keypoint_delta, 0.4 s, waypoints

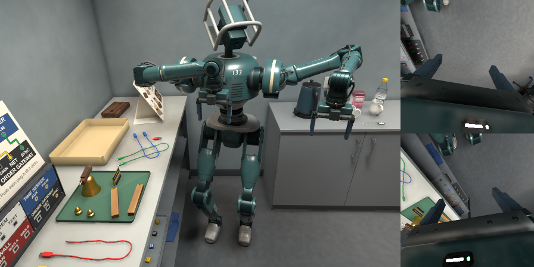R 36 471 964, 0 100 0, 95 0 -32, 110. L 466 512 878, 0 100 0, 95 0 -32, 110. Base. Camera 750, -2 49 87, 100 4 0

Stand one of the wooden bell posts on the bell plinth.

R501500497500501501500501501 L501501497500501501500501501 B470478501
